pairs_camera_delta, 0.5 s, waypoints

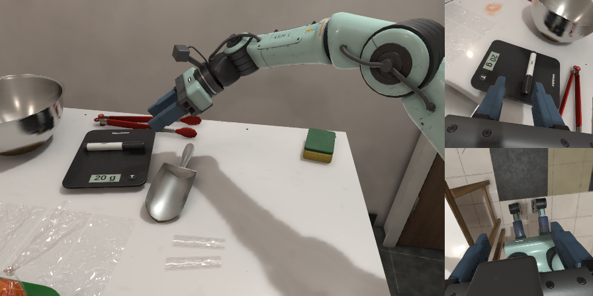R 594 -189 598, -1 82 57, 99 10 -12, 94. L -139 -64 722, -82 53 23, -18 -61 77, 41. Camera 471, 1 -82 -57

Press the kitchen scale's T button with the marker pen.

L: position x=-34 y=+3 z=+24 rotation rx=-4.4 ry=+2.8 rz=+7.8
